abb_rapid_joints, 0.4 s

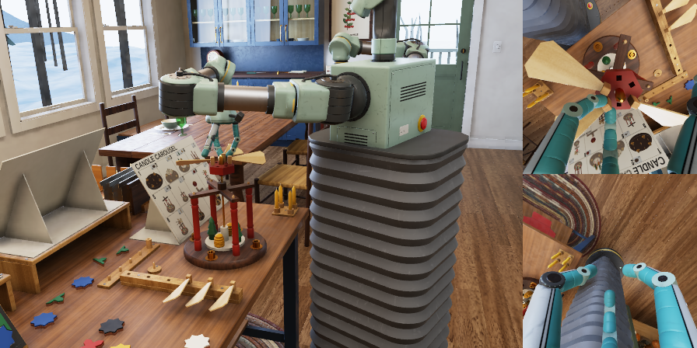R joints 114 69 -99 119 -117 120 -15, 389 -351 356, 0 0 -100, -90 -43 0, 44, tips 0 -30 146, 26 15 147, -26 15 147. L joints 98 55 -88 124 -122 121 139, 395 261 313, -3 5 -100, -35 93 5, 79, tips 0 116 124, 11 -7 149, -12 -6 148. Torso joints 485. Base. Camera -618 1187 672, 65 -70 -30, -74 -67 -3
T_ROB_R: MoveAbsJ [113.8,68.6,-98.7,119.5,-117.0,120.3,-15.4], vmax, fine, tool0;
T_ROB_R: g_MoveTo 43.7;
T_ROB_R: Set_thumb [0.0,-29.7,146.4];
T_ROB_R: Set_index [26.0,14.8,146.9];
T_ROB_R: Set_middle [-26.1,14.8,146.9];
T_ROB_L: MoveAbsJ [98.0,55.1,-87.7,123.9,-122.3,121.0,138.6], vmax, fine, tool0;
T_ROB_L: g_MoveTo 78.6;
T_ROB_L: Set_thumb [0.0,115.8,123.8];
T_ROB_L: Set_index [11.5,-6.6,148.6];
T_ROB_L: Set_middle [-11.6,-5.5,148.3];
Set_torso [484.7];
Set_base [0.0,0.0,0.0];

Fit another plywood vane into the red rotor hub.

T_ROB_R: MoveAbsJ [113.8,68.6,-98.7,119.4,-117.0,120.3,-15.4], vmax, fine, tool0;
T_ROB_R: g_MoveTo 44.0;
T_ROB_R: Set_thumb [0.0,-30.3,146.3];
T_ROB_R: Set_index [26.0,14.5,146.1];
T_ROB_R: Set_middle [-26.2,14.8,146.8];
T_ROB_L: MoveAbsJ [97.0,55.2,-87.9,124.1,-122.8,120.2,138.9], vmax, fine, tool0;
T_ROB_L: g_MoveTo 63.9;
T_ROB_L: Set_thumb [0.0,116.2,124.0];
T_ROB_L: Set_index [-0.8,-5.6,143.7];
T_ROB_L: Set_middle [0.8,-3.2,143.0];
Set_base [0.0,-0.2,0.0];
